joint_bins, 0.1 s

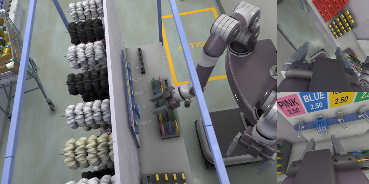R joints -39 25 35 97 52 -43 -21, 534 43 196, 87 1 -50, 1 -100 0, 57. L joints 45 -13 -7 131 0 46 1, 271 397 391, 28 27 -92, 71 -71 0, 94. Torso joints 639. Base. Camera 551 585 1246, 4 -51 -86, -99 12 -12

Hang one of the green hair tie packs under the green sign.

120 125 135 135 128 119 138 154 128 128 128 128 128 128 128 255 128 128 128 128
